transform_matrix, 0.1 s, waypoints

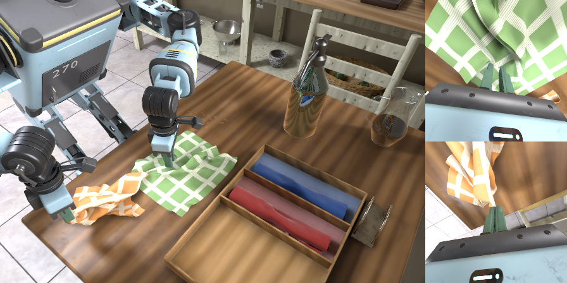R 528 -362 830, -1 0 -100, 96 -26 0, 1. L 563 -69 773, 1 -1 -100, 50 -87 1, 14. Base. Camera 1020 -471 1446, -43 56 -71, 80 60 0
right matrix: 0.262 0.965 -0.006 0.528 0.965 -0.262 -0.005 -0.362 -0.006 -0.004 -1.000 0.830; gripper: 0.001
left matrix: 0.866 0.500 0.006 0.563 0.500 -0.866 -0.007 -0.069 0.002 0.009 -1.000 0.773; gripper: 0.014
base: 0.000 0.000 0.000

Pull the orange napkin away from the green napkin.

right matrix: 0.263 0.965 -0.002 0.528 0.965 -0.263 -0.007 -0.363 -0.007 0.000 -1.000 0.821; gripper: 0.000
left matrix: 0.867 0.498 0.006 0.564 0.498 -0.867 0.006 -0.064 0.008 -0.002 -1.000 0.755
